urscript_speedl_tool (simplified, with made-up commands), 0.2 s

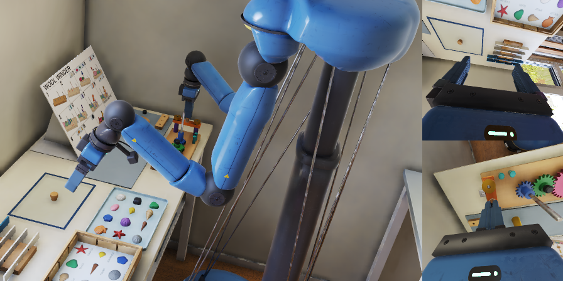R 54 960 1837, 0 100 0, -20 0 -98, 3. L -222 823 1153, -42 90 9, -20 0 -98, 94. Base. Camera 1071, 8 50 86, 99 -15 0

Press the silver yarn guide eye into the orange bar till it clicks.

right: speedl(in_tool([0.000, 0.002, 0.045, 0.00, 0.00, 0.00]), a=5)
right: rq_move(254)
left: speedl(in_tool([0.000, 0.000, 0.000, 0.00, 0.00, 0.00]), a=5)
left: rq_move(0)
set_base([0.000, 0.000, 0.00])
